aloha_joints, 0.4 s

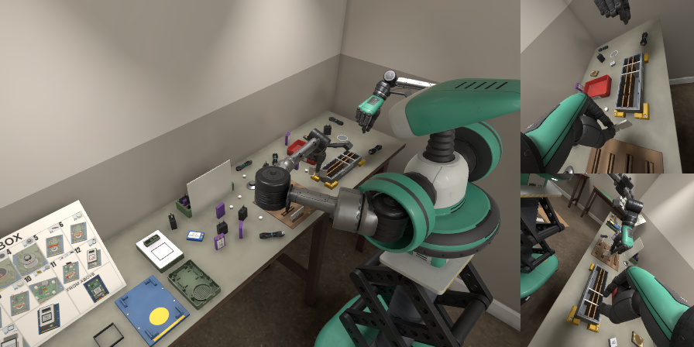R joints 126 76 -119 91 -41 78 99, 462 -331 173, 1 11 -99, 4 99 11, 3, tips 15 34 124, 16 60 125, 6 43 74, -10 40 66, -22 39 60. L joints 99 32 -96 109 68 -53 35, 477 -48 110, 1 1 -100, -64 77 0, 0, tips 15 -37 124, 17 -49 125, 6 -45 62, -10 -43 56, -22 -42 51. Torso joints 222. Base. Camera -204 863 964, 58 -52 -62, -67 -74 0
[1.733, 0.558, -1.674, 1.904, 1.185, -0.925, 0.606, 0.00, 0.015, -0.037, 0.124, 0.017, -0.049, 0.125, 0.006, -0.045, 0.062, -0.010, -0.043, 0.056, -0.022, -0.042, 0.051, 2.201, 1.334, -2.083, 1.582, -0.716, 1.356, 1.728, 0.03, 0.015, 0.034, 0.124, 0.016, 0.060, 0.125, 0.006, 0.043, 0.074, -0.010, 0.040, 0.066, -0.022, 0.039, 0.060, 0.222, 0.000, 0.000, 0.000]

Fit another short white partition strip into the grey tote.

[1.652, 0.266, -1.591, 1.517, 1.547, -0.863, -0.082, 0.00, 0.018, -0.051, 0.119, 0.018, -0.042, 0.122, 0.006, -0.045, 0.063, -0.010, -0.044, 0.056, -0.022, -0.042, 0.051, 2.200, 1.335, -2.083, 1.584, -0.715, 1.355, 1.728, 0.03, 0.015, 0.034, 0.125, 0.016, 0.060, 0.125, 0.007, 0.043, 0.074, -0.010, 0.040, 0.066, -0.021, 0.039, 0.060, 0.222, 0.000, 0.000, 0.000]
